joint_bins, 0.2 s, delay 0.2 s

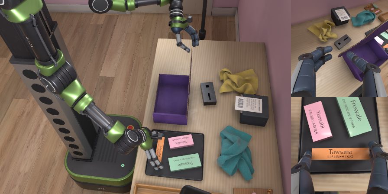R joints 27 -7 66 52 -68 24, 427 -271 18, 50 0 -87, 5 -100 3, 126, tips 0 -79 143, 12 78 144, -12 80 143. L joints 16 0 88 58 -100 28, 528 174 217, 54 -42 -73, -56 -82 6, 36, tips 0 27 145, 12 -26 147, -12 -26 147. Torso joints 838. Base. Camera 546 -830 1175, -16 58 -80, 99 15 -9

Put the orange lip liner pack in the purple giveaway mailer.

128 128 128 128 128 128 248 128 134 130 128 124 129 128 123 129 128 128 128 128 128 128 73 128 128 128 128 128 128 128 128 128 128 128 128 128
